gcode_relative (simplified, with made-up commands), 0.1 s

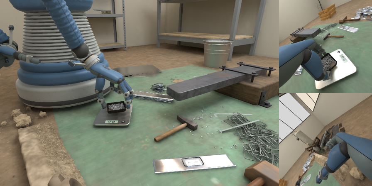R 404 52 286, 21 95 -25, 97 -22 -4, 154, tips 26 -17 196, 37 167 199, 7 168 200, -22 168 194. L 239 417 60, 10 7 -99, 18 -98 -5, 94, tips 27 -26 197, 41 -151 200, 11 -142 200, -19 -69 90. Camera 987 742 450, -90 -22 -38, -23 97 -2

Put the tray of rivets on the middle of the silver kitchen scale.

T2 G91 G1 X-0.3 Y-1.5 Z-2.4 A0.0 B0.0 C0.0 S79.7
